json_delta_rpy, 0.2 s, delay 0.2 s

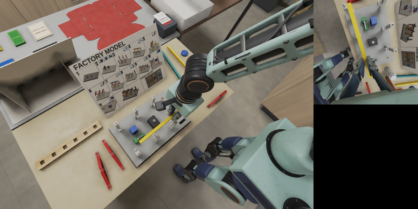R 367 183 195, 0 0 -100, 100 2 0, 11. Base. Camera 295 400 741, 24 -32 -92, -63 -77 10

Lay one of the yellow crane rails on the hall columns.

{"arm": {"position": {"x": -0.5, "y": 6.9, "z": -26.2}, "rotation": {"roll": -0.4, "pitch": -0.2, "yaw": 0.1}, "grip": 0.00}}
